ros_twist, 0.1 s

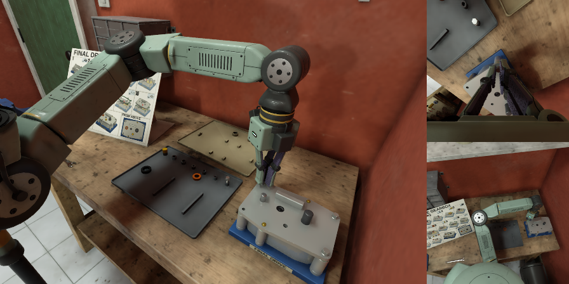R 699 -93 98, 0 -1 -100, 99 -14 0, 6. Base. Camera 410 -372 432, 40 74 -54, 89 -46 4

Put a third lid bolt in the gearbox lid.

twist: {linear: {x: 0.000, y: 0.000, z: 0.000}, angular: {x: 0.00, y: 0.00, z: -2.10}}
gripper: {position: 0.000}
cmd_vel: {linear: {x: 0.000, y: 0.000}, angular: {z: 0.00}}
